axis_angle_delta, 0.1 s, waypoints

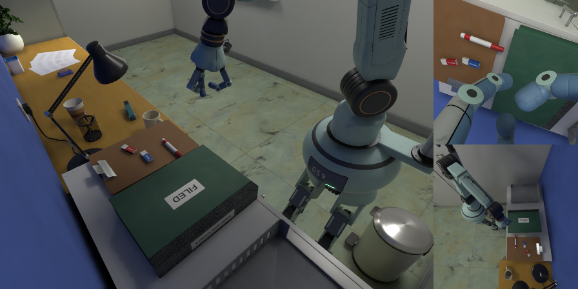R 344 -303 266, 13 -17 -98, 24 96 -14, 9, tips 0 0 147, 16 9 109, -16 10 108. Camera 724 232 632, -47 -59 -66, -77 64 -3

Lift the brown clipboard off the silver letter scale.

position: -0.5 -0.3 -1.1; rotation: -0.42 -0.48 -0.77 4.9; gripper: 0.9; index: 0.0 0.0 0.1; middle: 0.0 0.0 0.1
